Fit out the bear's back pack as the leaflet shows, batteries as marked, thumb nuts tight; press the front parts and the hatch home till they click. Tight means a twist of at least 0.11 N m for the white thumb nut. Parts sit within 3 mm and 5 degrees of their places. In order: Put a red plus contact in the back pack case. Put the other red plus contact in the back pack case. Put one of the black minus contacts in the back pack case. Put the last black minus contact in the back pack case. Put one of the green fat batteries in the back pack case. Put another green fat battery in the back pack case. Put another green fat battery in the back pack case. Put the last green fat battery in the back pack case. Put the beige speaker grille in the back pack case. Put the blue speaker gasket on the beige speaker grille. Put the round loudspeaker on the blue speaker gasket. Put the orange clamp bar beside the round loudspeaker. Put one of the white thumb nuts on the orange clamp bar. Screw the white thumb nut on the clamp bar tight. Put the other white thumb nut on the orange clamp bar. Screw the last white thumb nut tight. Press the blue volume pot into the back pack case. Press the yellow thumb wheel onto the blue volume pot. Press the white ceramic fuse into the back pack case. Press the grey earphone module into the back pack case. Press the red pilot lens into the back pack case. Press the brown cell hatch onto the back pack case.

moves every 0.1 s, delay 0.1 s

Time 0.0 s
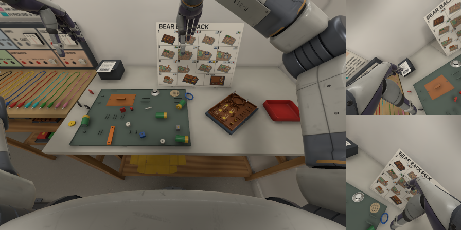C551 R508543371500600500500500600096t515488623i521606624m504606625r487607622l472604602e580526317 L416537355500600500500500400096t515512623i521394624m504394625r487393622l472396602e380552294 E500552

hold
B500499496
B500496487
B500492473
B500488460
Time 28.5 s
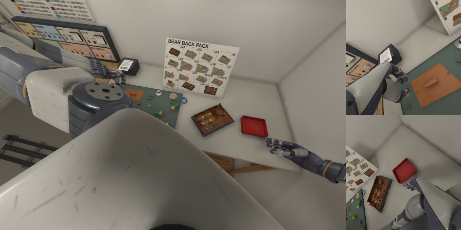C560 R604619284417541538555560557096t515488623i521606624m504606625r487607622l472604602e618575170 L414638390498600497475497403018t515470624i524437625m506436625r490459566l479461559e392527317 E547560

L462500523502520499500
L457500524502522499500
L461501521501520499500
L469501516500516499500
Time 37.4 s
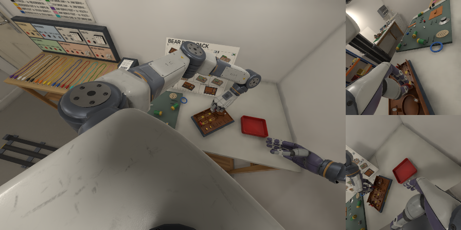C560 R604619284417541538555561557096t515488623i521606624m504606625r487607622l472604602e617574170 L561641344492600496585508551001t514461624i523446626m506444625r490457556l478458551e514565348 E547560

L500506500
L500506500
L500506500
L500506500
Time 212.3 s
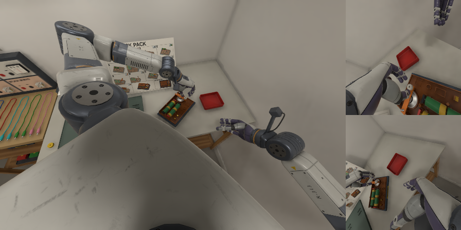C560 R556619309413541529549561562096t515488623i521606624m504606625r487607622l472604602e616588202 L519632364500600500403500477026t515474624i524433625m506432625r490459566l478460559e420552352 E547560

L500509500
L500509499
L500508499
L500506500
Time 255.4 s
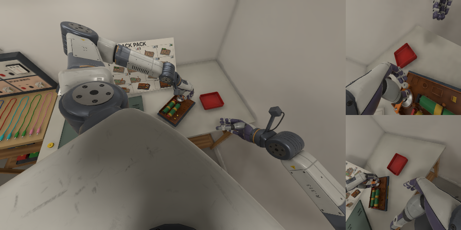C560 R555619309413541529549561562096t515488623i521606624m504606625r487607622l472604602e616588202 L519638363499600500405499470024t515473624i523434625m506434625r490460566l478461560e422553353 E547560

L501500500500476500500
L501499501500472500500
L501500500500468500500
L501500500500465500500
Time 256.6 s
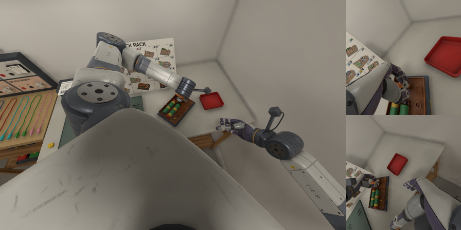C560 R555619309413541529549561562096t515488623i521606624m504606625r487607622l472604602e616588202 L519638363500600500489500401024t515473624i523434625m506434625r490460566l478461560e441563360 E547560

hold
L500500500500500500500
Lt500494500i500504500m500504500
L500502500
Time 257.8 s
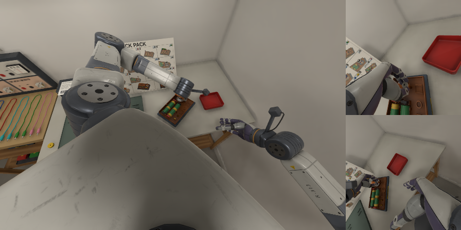C560 R555619309413541529549561562096t515488623i521606624m504606625r487607622l472604602e616588202 L519639363499600500480500402010t516466624i524441625m506440625r490460566l479461559e439563359 E547560

L500499500500526499500t501485495i499506498m500507497r500500497l501500497
L500499500500522499500t500482493i498508497m500508496r500500497
L500500500500515500500t500481493i498509497r500500497l500500498
L501500500500511500500r500500497l500500498
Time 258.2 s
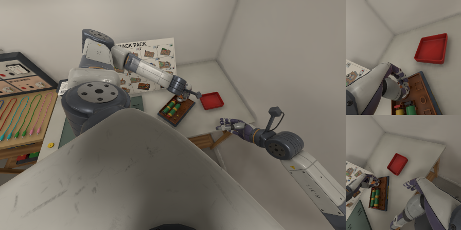C560 R556619309413541529549561562096t515488623i521606624m504606625r487607622l472604602e616588202 L519639363500600501451500413008t517464624i523441625m506441625r490460562l479461556e432560357 E547560

L501499500499510500500t498482494r500500497l500500498
L501499500499509500500t498480493m499508497l500499498
L501500500500511499500t498478491i498511496m499510496r500499498l500499498
L501500500500518499500t498476489i498512495m500511495l500499498
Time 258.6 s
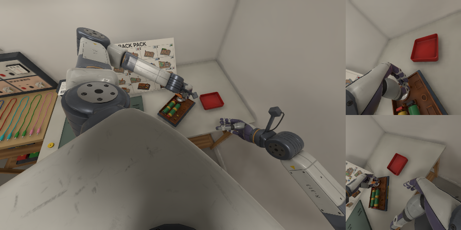C560 R555619309413541529549561562096t515488623i521606624m504606625r487607622l472604602e616588202 L519639363499600500439500421007t518464624i523441625m505442624r490460559l479460553e429558356 E547560

L500500500500499500500t498474489i498512495r500499498
Lt496475489r499499499l500499499
Li498513495r499499499
L501500500
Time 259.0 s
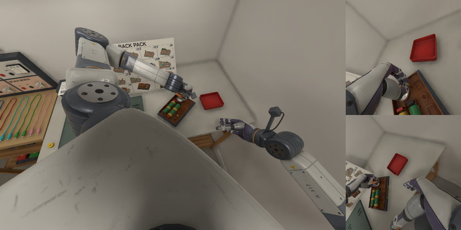C560 R555619309413541529549561562096t515488623i521606624m504606625r487607622l472604602e616588202 L519639363500600500438500422007t519463624i523442625m506442624r490459557l478459551e428558355 E547560

hold
L501500500500501500500t495474488i498512495m499511494r500498499
L501500500500509500500
L502500500500519500500
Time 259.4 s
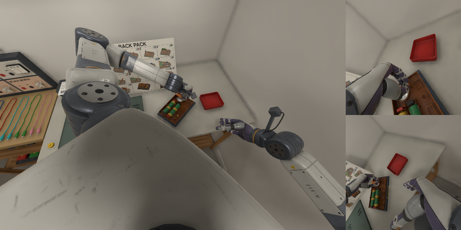C560 R555619309413541529549561562096t515488623i521606624m504606625r487607622l472604602e616588202 L519639363500600500436500423006t518463624i525443624m505442624r490457556l478458551e428558356 E547560

L502500501500526500500t495474488i497511496m500511495
R500500501 L502500501500528500500i497509497
L502499501500520500500t494475488
hold
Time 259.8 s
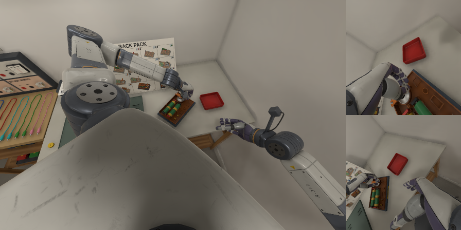C560 R556619309413541529549560562096t515488623i521606624m504606625r487607622l472604602e616588202 L520639363499600500414499449005t519462624i524444624m504442624r490457556l478458551e424555354 E547560

L501500502500502500500t493475488m501513493
hold
Lt492475488
hold
hold
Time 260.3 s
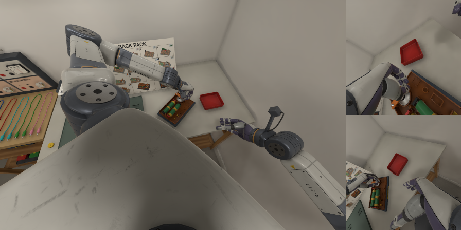C560 R555619309413541529549560562096t515488623i521606624m504606625r487607622l472604602e616588202 L520639363499600500412499452005t519463624i523445624m506441624r490457556l478458551e424555354 E547560

L501500501500508500500t491474488i498507497
L500500501500515500500
L500500501500518500500t490475488
L500500502500517500500
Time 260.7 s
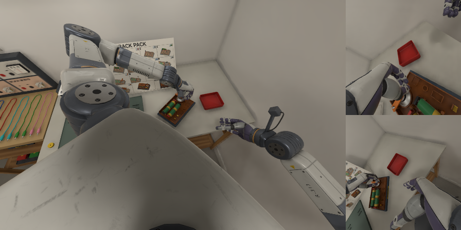C560 R555619309413541529549560562096t515488623i521606624m504606625r487607622l472604602e616588202 L519639363499600500407499464005t519463624i523445624m506441624r490457556l478458551e423554354 E547560

L501500502500512499500
L500500503t489475488i500505498
Li500501500m499515493
hold
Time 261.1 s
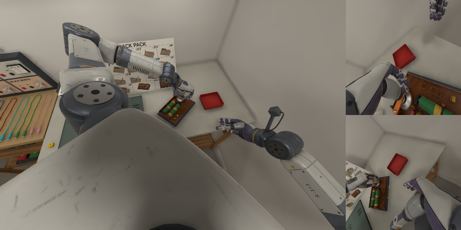C559 R555619310413541529549560562096t515488623i521606624m504606625r487607622l472604602e616588203 L520639362500600500403500477003t518462624i523449622m506440625r490457556l478458551e423554354 E547560

hold
hold
L500500505500505501500t490476488i500500499m501516491
L500500505500511501500
L500500505500514500500
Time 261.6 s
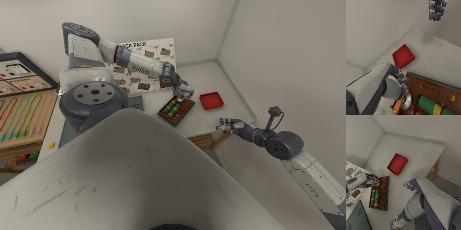C559 R555619310413541529549560562096t515488623i521606624m504606625r487607622l472604602e616588203 L520639362500600500402500479003t517462623i522448623m506440625r490457556l478458551e423553354 E547560

L500500506501515500500t490478489i499505498m497513494
L500500507501517500500e504497503
L500500507501518500500e506496504
L500499507500519500500t501476489m499514494
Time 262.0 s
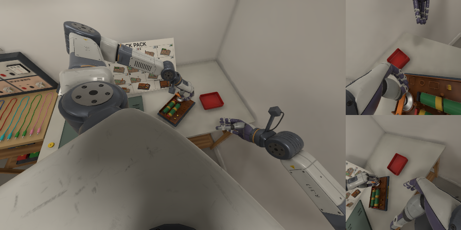C559 R555619310413541529549560563096t515488623i521606624m504606625r487607622l472604602e616588203 L519640362499600500400499501001t517460623i522450622m506440624r490457556l478458551e424553355 E547560

L501499508500521500500
L501500507500524500500
L501500506500527499500t498479490i499506498
L501499505500528499500
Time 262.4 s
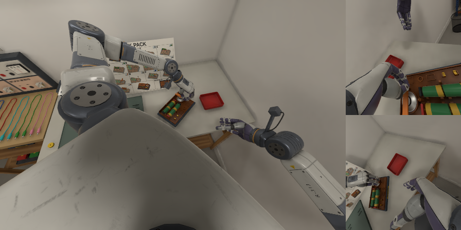C559 R555619310413541529549560562096t515488623i521606624m504606625r487607622l472604602e616588203 L519640362499600500405499531000t522457622i523447623m505442624r490457556l478458551e428553356 E547560

L501499505500529499500
L500499505500530500500i498510496m500511495
L500500505500530500500t495482491m500511495
L500500505501529500500e523501508
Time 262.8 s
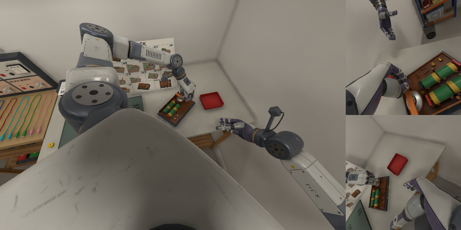C559 R555619310413541529549560562096t515488623i521606624m504606625r487607622l472604602e616588203 L519639362500600499425500566000t524453621i523444624m505444624r490457556l478458551e434556359 E547560

L501499506501529500500
L501499506500529500500
L501499506500530500500
L501499505500530500500
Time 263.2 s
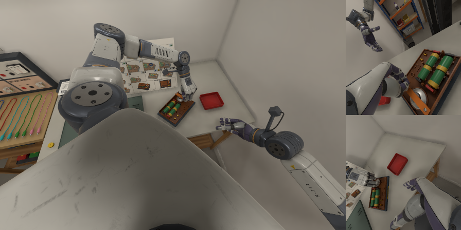C559 R555619310413541529549560562096t515488623i521606624m504606625r487607622l472604602e616588203 L519639362500600499457500590000t525451620i524442625m505446623r490457556l478458551e444557362 E547560

L501499505501530500500i498514495
L501499505501530500500e525498504
L502499505501529500500
L502498505500529500500m500508496
